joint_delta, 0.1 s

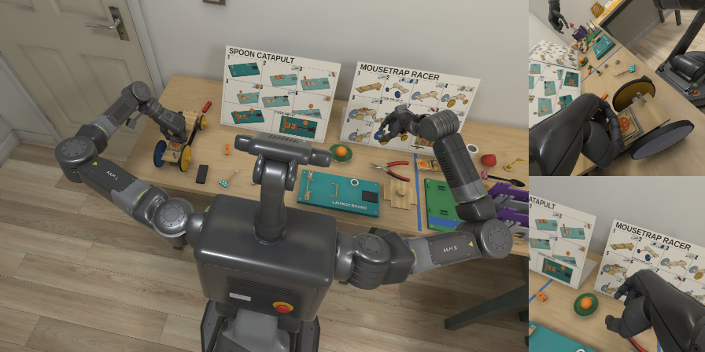R joints 74 67 -45 107 83 -73 44, 514 -280 209, 0 41 -91, 100 0 0, 19, tips 15 23 124, 15 71 126, 6 43 74, -10 41 66, -22 40 59. L joints 104 73 -105 80 131 -80 -89, 440 411 68, 0 0 -100, 0 100 0, 0, tips 17 -39 105, 20 -50 106, 6 -43 66, -10 -41 58, -21 -40 53. Torso joints 216. Base. Camera -267 -38 1023, 55 10 -83, 20 -98 2

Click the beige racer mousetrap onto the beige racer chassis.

R500501501501501500500499t500500500i500500500m500500499r500500500l500500499 L519504514507492478524511t500515501i497481502m500501507r500501505l501501504 B500500500
